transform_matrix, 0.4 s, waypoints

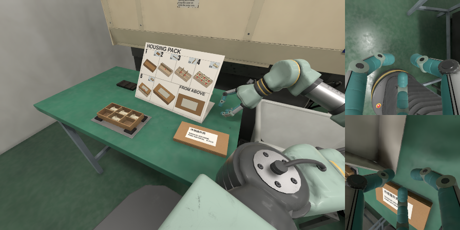R 213 -549 80, 58 13 -81, -81 18 -55, 31, tips 0 -23 147, 20 12 147, -20 12 147. L 430 311 69, 47 -27 -84, 57 -63 52, 31, tips 0 23 146, 20 -12 147, -20 -12 146. Base. Head -48 41. Camera 77 -63 440, 51 -56 -66, -74 -67 0
right matrix: -0.075 -0.813 0.578 0.213 -0.975 0.180 0.127 -0.549 -0.207 -0.554 -0.806 0.080; gripper: 0.031; thumb: 0.000 -0.023 0.147; index: 0.020 0.012 0.147; middle: -0.020 0.012 0.147
left matrix: 0.670 0.575 0.470 0.430 0.729 -0.629 -0.271 0.311 0.140 0.524 -0.840 0.069; gripper: 0.031; thumb: 0.000 0.023 0.146; index: 0.020 -0.012 0.147; middle: -0.020 -0.012 0.146
base: 0.000 0.000 0.000
head: -0.837 0.714

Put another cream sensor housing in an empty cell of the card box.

right matrix: -0.384 -0.738 0.554 0.300 -0.916 0.378 -0.132 -0.685 -0.111 -0.559 -0.822 0.064; gripper: 0.030; thumb: 0.000 -0.023 0.146; index: 0.020 0.011 0.146
left matrix: 0.670 0.575 0.470 0.430 0.729 -0.629 -0.270 0.310 0.140 0.524 -0.840 0.070; thumb: 0.000 0.023 0.147; middle: -0.020 -0.011 0.146
head: -0.835 0.715
